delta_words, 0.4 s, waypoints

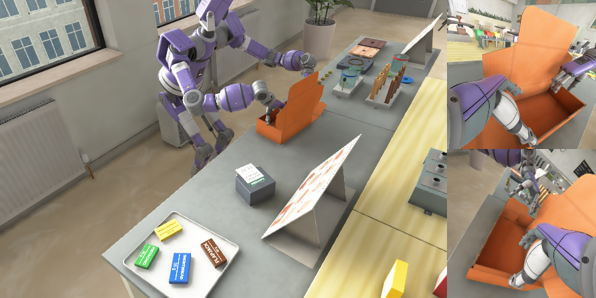R 222 828 1254, 2 100 0, 86 -2 51, 69, tips 14 4 124, 23 89 126, 7 88 126, -10 40 66. L 358 809 1422, -62 71 -34, -52 -4 86, 94, tips 15 8 124, 24 -99 126, 6 -102 125, -10 -40 66. Base. Camera 925, -2 62 78, 100 3 0

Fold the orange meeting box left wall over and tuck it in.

R right 17 down 11 away 22 ccw 5 tipleft 1 close 6t500503500i500498500m499498500r500500501 L right 1 up 3 away 48 tipaway 1 cw 10 tipright 11 close 1t500501500i500497499m500500500r500500500 B500500500
